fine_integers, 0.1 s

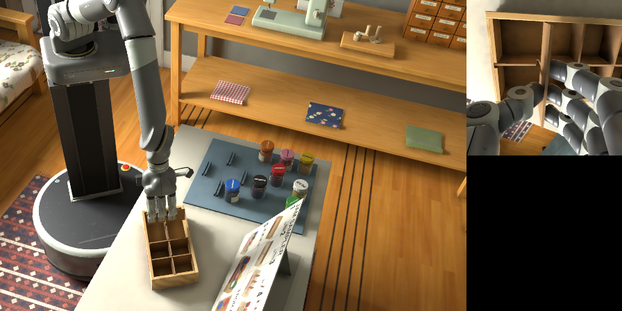R 653 137 899, 14 -2 -99, 98 -12 14, 0, tips 0 -12 176, 30 10 177, 0 9 178, -30 8 178. Base. Camera 1603 -92 2087, -65 31 -69, 35 93 8
65257,13688,89940,22693,20165,1387,0,0,-1155,17557,3034,997,17747,0,888,17822,-3034,833,17794,0,0,0

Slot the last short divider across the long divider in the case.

65270,13768,89239,22855,20578,2134,0,0,669,16613,3034,143,17388,0,-171,17346,-3034,-102,17412,2,1,0
